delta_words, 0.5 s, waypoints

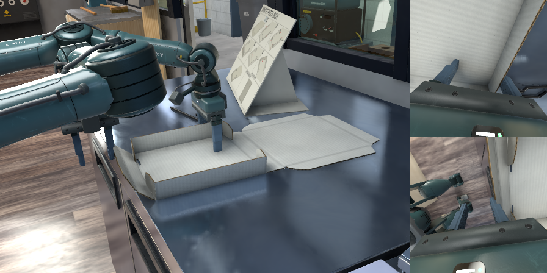R -256 370 806, -3 99 10, 94 -1 34, 50. L -17 423 979, 0 100 5, -35 -4 94, 86. Camera 1339, -3 39 92, 100 7 0

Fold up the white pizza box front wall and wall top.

R right 48 up 17 away 16 tipaway 4 tipleft 2 open 1 L left 2 down 16 near 1 tipaway 2 tipleft 2 open 1
